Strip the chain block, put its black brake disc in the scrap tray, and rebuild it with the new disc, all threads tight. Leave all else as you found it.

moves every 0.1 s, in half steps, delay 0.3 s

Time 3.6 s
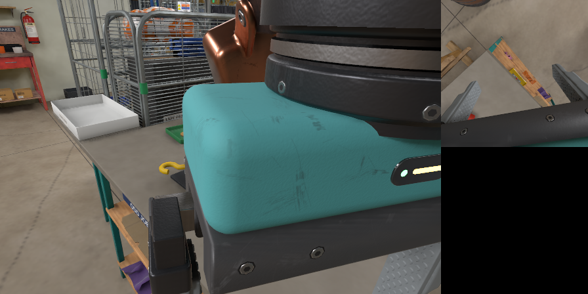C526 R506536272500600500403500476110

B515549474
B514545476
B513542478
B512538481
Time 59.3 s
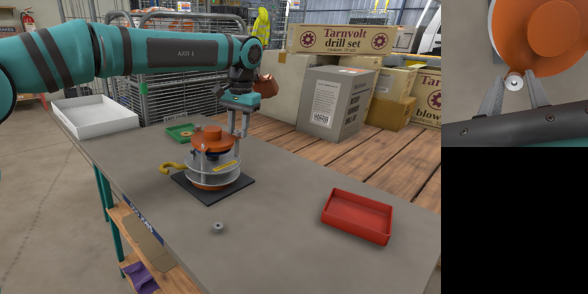C526 R511573427499600500425500566033

R497498500500626500500
R497498500500626500500
R499498498500626500500
R499498498500628500500
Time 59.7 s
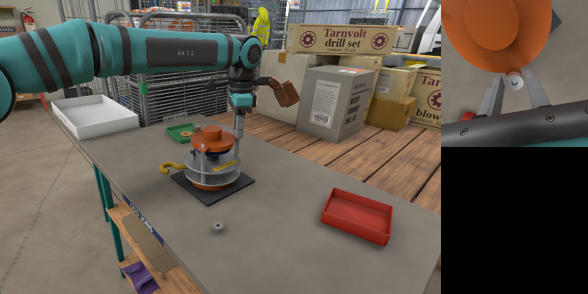C526 R511573427500600500496500600033

R499498498500618500500
R497498500498582501500
R499498498498538501480
R499498498500504500500
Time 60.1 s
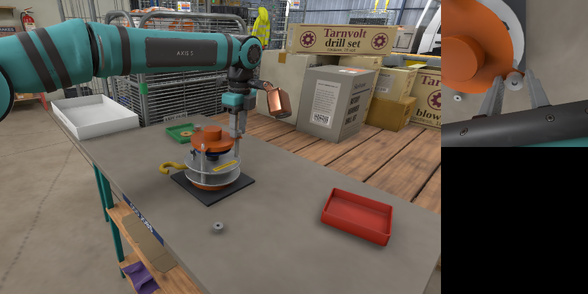C526 R511573427500600501570499572033

R499496498500480500500
R499496498500440500500
R499496498500400500500
R499496498500376500500
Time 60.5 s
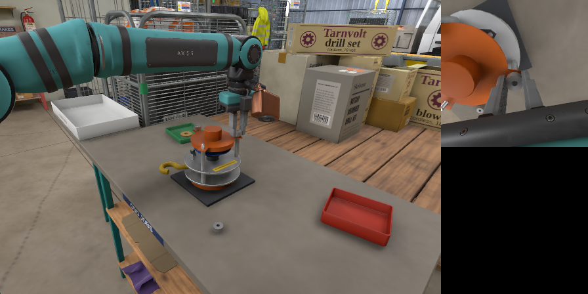C526 R511573427500600500585500553023

R499496498502370499500
R499496498502370499500
R499496498502368499500
R499496498500368500500
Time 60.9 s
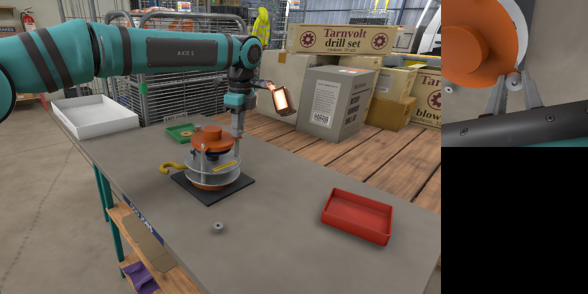C526 R511573427500600500539500592022

R499496498500368500500
R499496498502372499500
R499496498502372499500
R499496498500372500500
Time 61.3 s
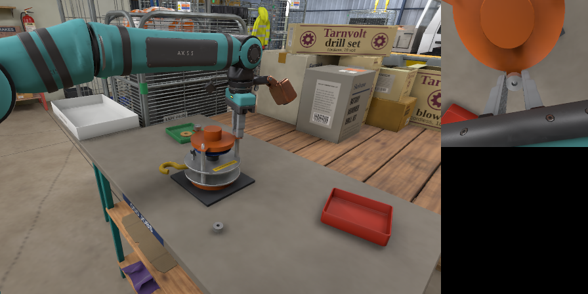C526 R511573427500600500457500591022

R499494498500370500500
R499492498500372500500
R499492498500378500500
R497490500500416500500
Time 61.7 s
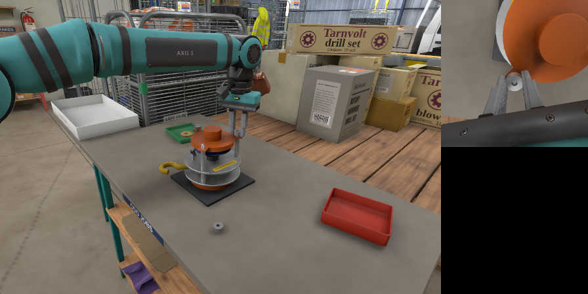C526 R511573427500600500405500530022

R497494500501458502500
hold
hold
R499498498
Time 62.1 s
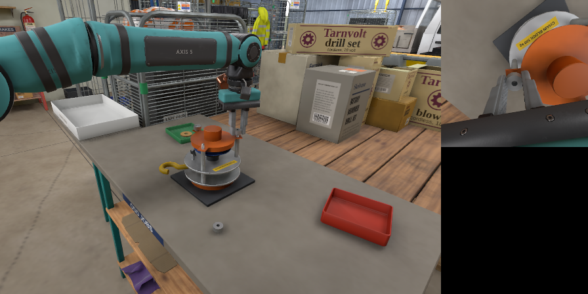C526 R511572427501600500406501465022

R499496498
R499482498
R499466498500502500500
R497458487500520500500
R496462470500542500500
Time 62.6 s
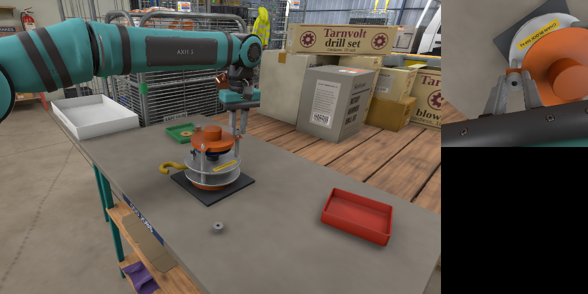C526 R511572427500600500407500463022

R495480441500558500500
R492502415499562498500
R489524397499562498500
R490538388499562498500
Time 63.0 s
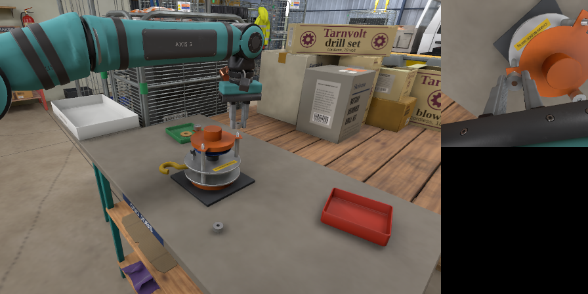C526 R511566424500600500402500479022

R491546393500564500500
R492550400500564500500
R491554408500564500500
R492558415499562498500
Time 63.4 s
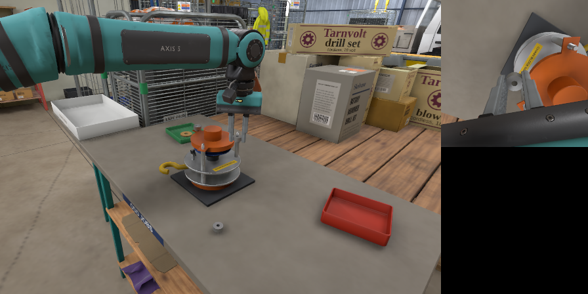C526 R510571406500600500402500519022

R493562425499562498500
R492566434499560498500
R494568445499542498500
R494572453500522500500
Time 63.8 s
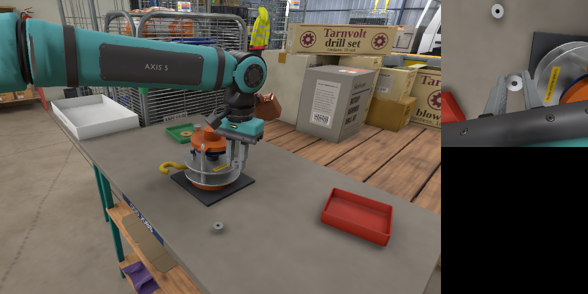C526 R508581389500600501417500556022

R496574464
R497576474500502500500
R497570484
R496564493
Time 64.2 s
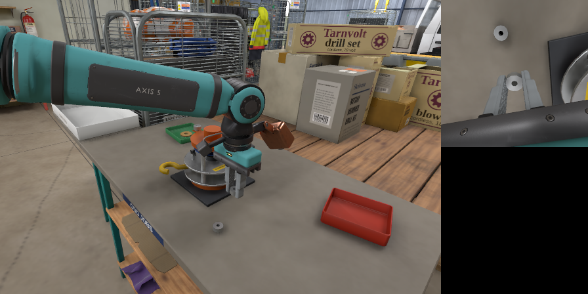C526 R507595379500600500434500575022

R497548497
R499532498
R499514498
hold
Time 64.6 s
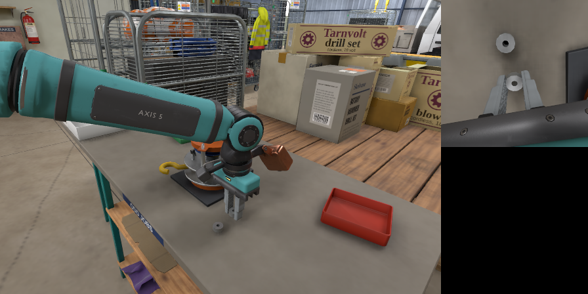C526 R507608377500600500434500575022

R497498500
hold
hold
R497498500500500500518
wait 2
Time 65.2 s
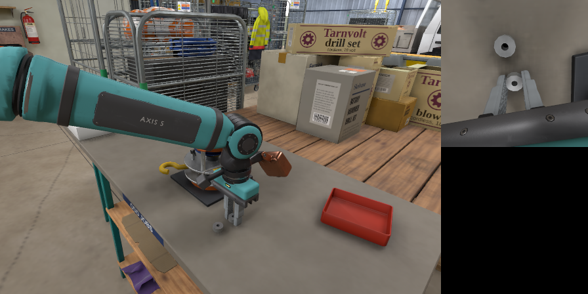C526 R507611377500600500434500575022

hold
R500486500500504500500
R500464500500510500500
R497438503500526500500
R492416506500550500500
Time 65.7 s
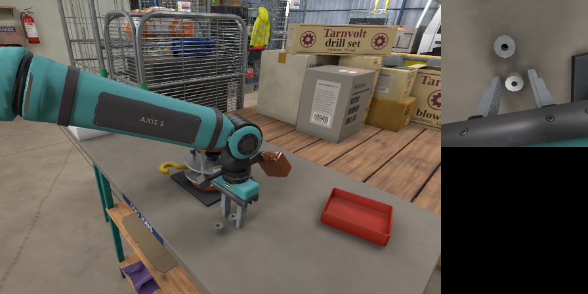C526 R507611377500600500434500575040

R492406515500572500500
R488404523500584500500
R484410534500588500500
R478412542500588500500
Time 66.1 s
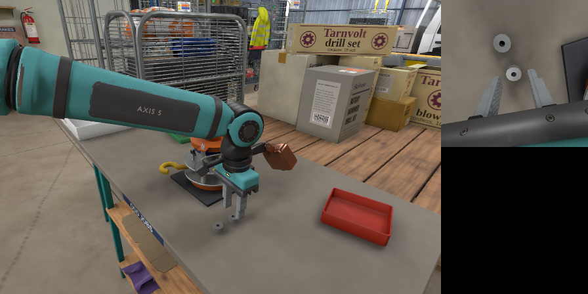C526 R507602377500600500446500584040

R475418552500588500500
R470422561500588500500
R467430569498588501500
R462434576498586501500
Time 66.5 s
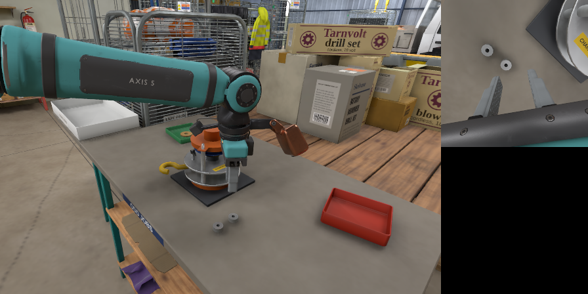C526 R505586383500600501498499600040

R458438587500586500500
R453442597500588500500
R449446608501588502500
R447450614501588502500
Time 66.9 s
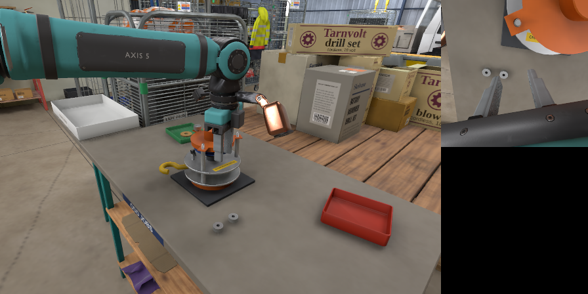C526 R499572395500600500552500586040

R445458619501586502500
R445468616501586502500
R451486603501588502500
R460506583501588502500
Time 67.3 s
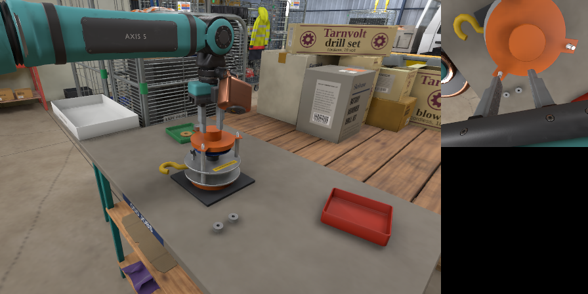C526 R491562414501600500589500545040

R471524558501582502500
R484538534501570502500
R493536514501552502500
R497522503501528502500
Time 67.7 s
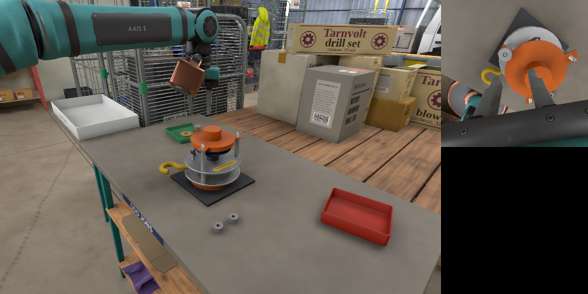C526 R482559433501600500600499491040

R499506498
hold
hold
R499520498
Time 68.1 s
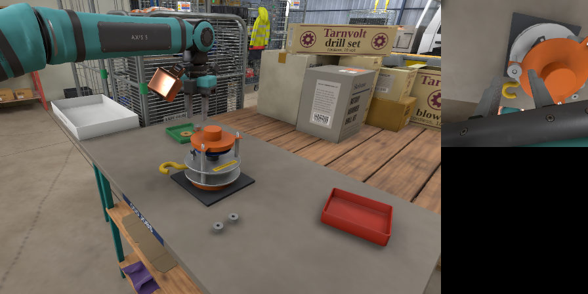C526 R480565438500600500590500456040

R499540498
R499548498
R499536498
R499520498
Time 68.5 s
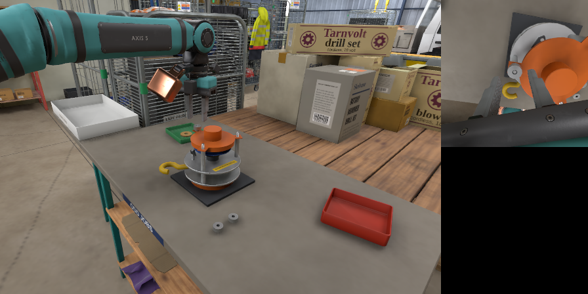C526 R480566438500600500590500456040

R499508498500500500472
R500500497500494500500
R500498497500482500500
R499498498500446500500
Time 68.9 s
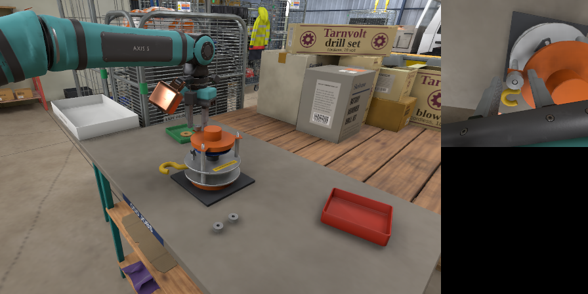C526 R480574438500600500590500456040

R499498498502408499500
R499498498502380499500
R499498498500372500500
R499498498502372499500
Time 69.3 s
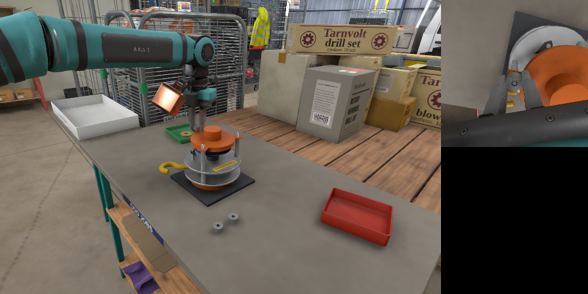C526 R480574438500600500595500467022

R499498498502374499500
R499498498500374500500
R499498498500372500500
R499498498500372500500
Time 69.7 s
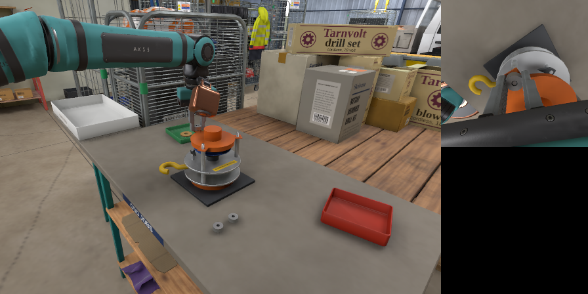C526 R480574438500600500590500544022

R499498498500372500500
R499498498500374500500
R499498498500374500500
R499498498500372500500
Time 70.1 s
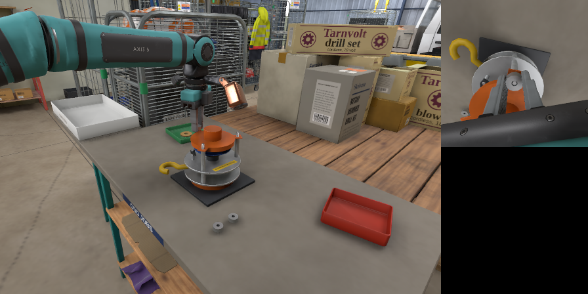C526 R480574438500600500530500595022

R499498498500372500500
R499498498500372500500
R499498498500374500500
R499498498500374500500
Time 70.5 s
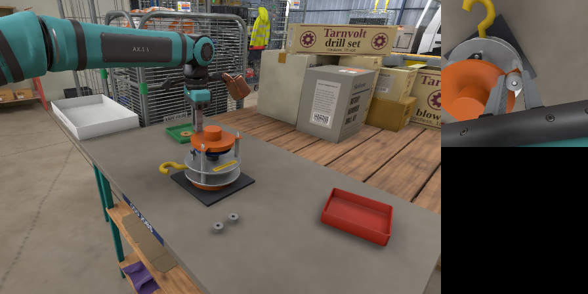C526 R480574438500600500452500587022

R499498498500372500500
R499498498500372500500
R499498498500372500500
R499498498500374500500
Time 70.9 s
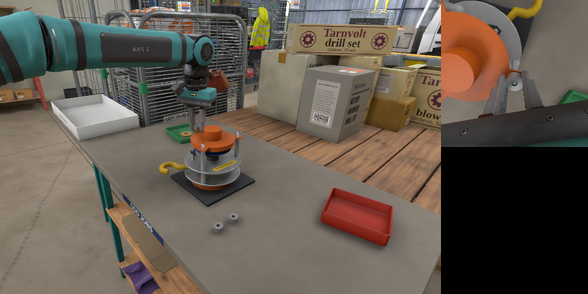C526 R480574438500600500403500525022

R499498498500374500500
R499498498500374500500
R499498498500372500500
R499498498500372500500
